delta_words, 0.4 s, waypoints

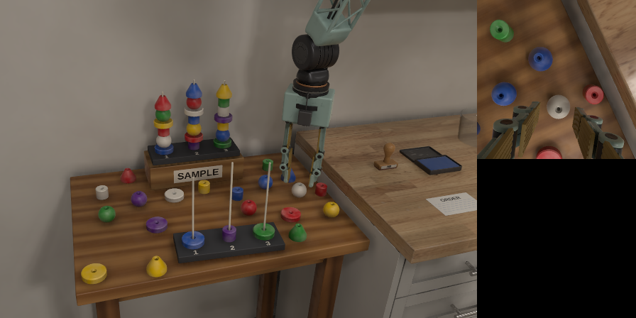R 197 649 1130, 0 100 -1, 96 0 -27, 54. Base. Camera 720, 2 47 88, 100 -5 0

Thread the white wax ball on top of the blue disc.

R right 3 down 4 away 4 tipaway 1 B500500500
